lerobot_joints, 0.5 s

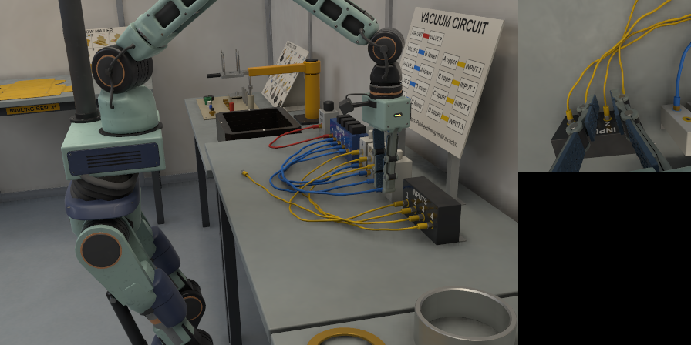R joints 30 48 1 78 -1 54 -36, 549 -293 111, 0 -1 -100, -13 99 -1, 22. Torso joints 392. Base. Camera 92 -1393 564, 16 93 -34, 98 -19 -5
{"j1.pos": 29.9, "j2.pos": 47.5, "j3.pos": 1.0, "j4.pos": 77.7, "j5.pos": -1.4, "j6.pos": 54.4, "j7.pos": -36.0, "grip.pos": 16, "t1.pos": 391.7, "forward.pos": 0.0, "left.pos": 0.0, "turn_left.pos": 0.0}

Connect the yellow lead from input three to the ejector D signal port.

{"j1.pos": 28.0, "j2.pos": 29.9, "j3.pos": 9.2, "j4.pos": 108.3, "j5.pos": -6.9, "j6.pos": 42.3, "j7.pos": -53.7, "grip.pos": 36, "t1.pos": 391.6, "forward.pos": 0.2, "left.pos": 0.0, "turn_left.pos": 0.0}
